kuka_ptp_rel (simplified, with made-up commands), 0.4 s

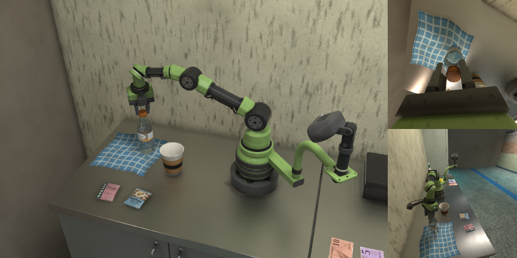R joints 47 61 38 -36 88 30, 291 -361 1068, -4 -21 -98, -98 19 0, 30. Camera 649 939 1867, -33 -76 -56, -90 42 -3

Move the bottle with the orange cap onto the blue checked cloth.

PTP_REL {A1 -0.01, A2 0.09, A3 -0.04, A4 -0.01, A5 -0.09, A6 -0.01}
GRIP(69.7)
